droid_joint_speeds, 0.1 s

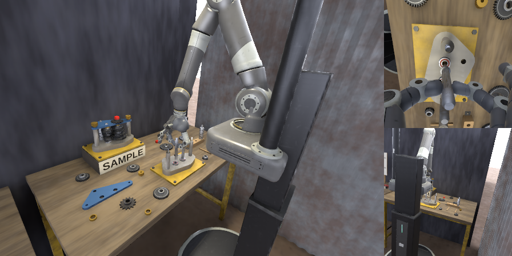R joints -6 23 5 143 -17 14 19, 393 62 152, 5 0 -100, 100 2 5, 11, tips 0 -20 157, 30 94 176, 0 15 160, -30 94 176. Torso joints 872. Base. Camera -159 665 589, 56 -74 -37, -77 -63 9

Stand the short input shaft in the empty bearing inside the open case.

[-0.11, 0.01, -0.07, 0.00, -0.01, -0.01, 0.07, 1.00, 0.000, 0.000, 0.000, 0.000, 0.000, 0.000, 0.000, 0.000, 0.000, 0.000, 0.000, 0.000, -0.001, 0.000, 0.000, 0.00]
